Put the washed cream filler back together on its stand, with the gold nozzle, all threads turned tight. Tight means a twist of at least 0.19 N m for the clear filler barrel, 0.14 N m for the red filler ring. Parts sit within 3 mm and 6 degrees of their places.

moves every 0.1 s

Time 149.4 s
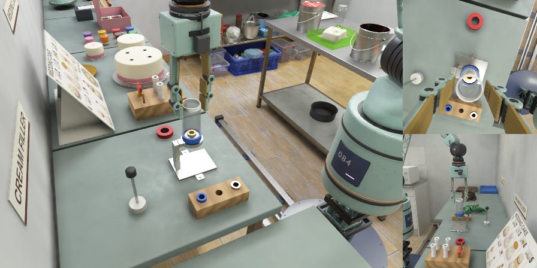C539 R492607413500600500581500559065e575438423

R500500500500458500500
R500500500500458500500
R500500500500458500500
R500500500500458500500
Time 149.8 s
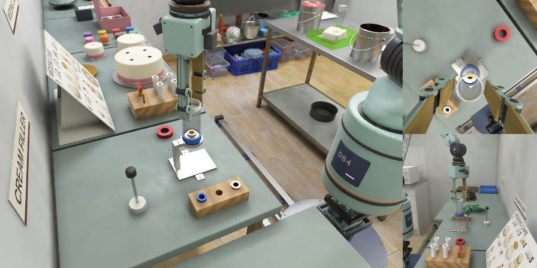C539 R492607413500600500532500595065e575438423

R500500500500458500500
R500500500500458501500
R500500500500458501500
R500500500500458500500
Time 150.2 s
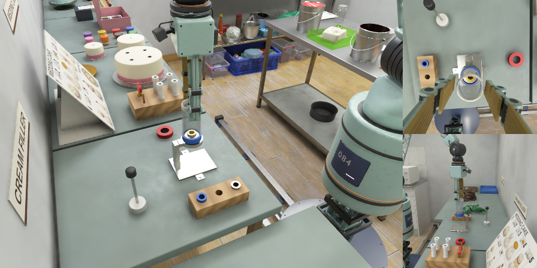C539 R493607413499600500472500596065e575438423

R499500500500459500500
R499500500500458500500
R500500500500458500500
R500501500500458500500
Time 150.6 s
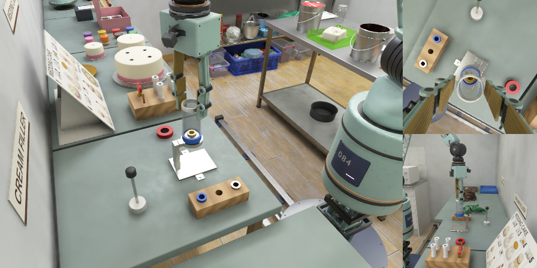C539 R492607413500600499422500562065e575438423

R500500500500458500500
R500499501500458501500
R500500500501458501500
R501500500501459500500
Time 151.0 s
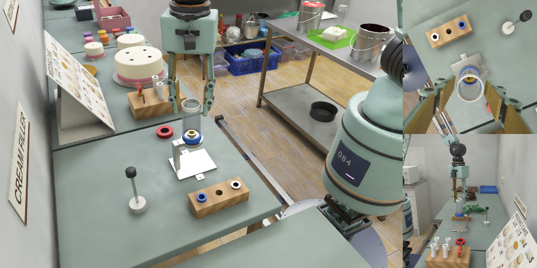C539 R492607413500600500400500506065e575438423

R500500499500458500500
R500500500500458500500
R500500501500460500500
R500500500500474500500
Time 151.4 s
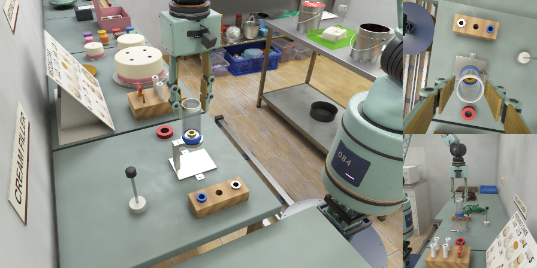C539 R492607413500600500414500450065e575438423

R500500500500490500500
hold
R500500500500501500481
hold
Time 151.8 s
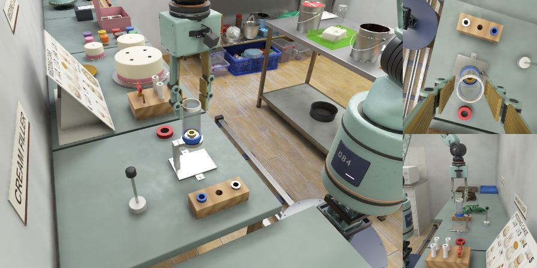C539 R492607413500600500415500447065e575438423

hold
hold
hold
hold
hold
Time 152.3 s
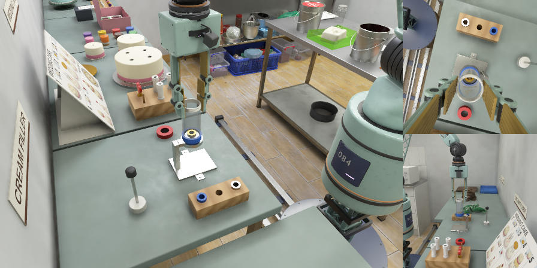C539 R492607413500600500415500447053e575438423

hold
R500500500500501500500
R500500500500515500492
R500500500500531500500
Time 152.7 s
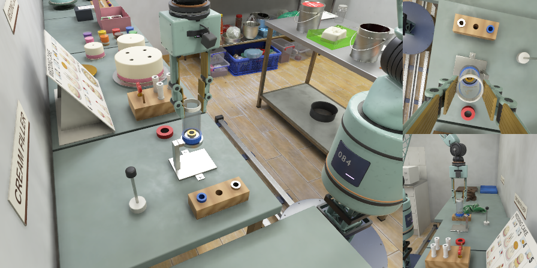C539 R492607413500600500408500460053e575438423

R501500500500540500500
R501500500500541500500
R500500500500541500500
R500500500500542500500
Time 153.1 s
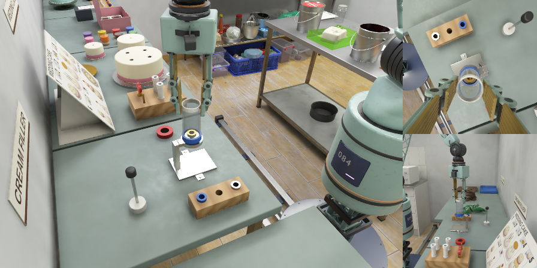C539 R492607413500600500402500519053e575438423

R501500500500542500500
R501500500499541500500
R501500500499541500500
R501500500500542500500
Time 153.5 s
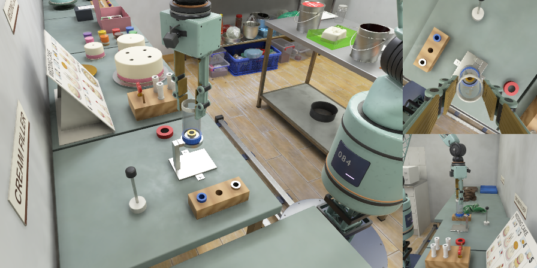C539 R492607413499600500430500572053e575438423

R501501500500542499500
R501501500499542499500
R501500500499542499500
R501500500499541499500
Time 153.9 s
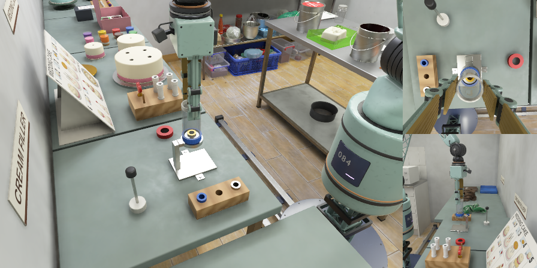C539 R492607413499600500484500599053e575438422

R501501500499541499500
R501501500499542499500
R501501500499542500500
R501501500499541500500
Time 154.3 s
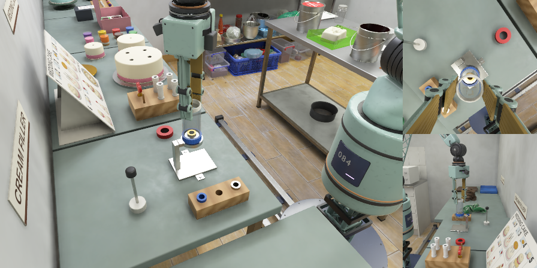C539 R492607413499600501543500590053e575438422

R501501500499541500500
R501501500499542500500
R501501500498542500500
R501501500498541500500
